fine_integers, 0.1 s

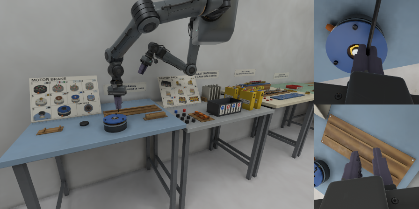R 464 -135 1128, 48 3 -88, -40 -88 -25, 22. L 538 221 961, 0 0 -100, -100 -4 0, 5. Base. Camera 247 1026 1238, 7 -95 -31, -100 -8 0
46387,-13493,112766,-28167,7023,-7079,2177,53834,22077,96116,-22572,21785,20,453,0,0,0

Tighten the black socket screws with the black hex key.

46355,-13471,112751,-28167,7028,-7086,2177,51450,24982,95716,-25142,18763,29,10,-5,3,1
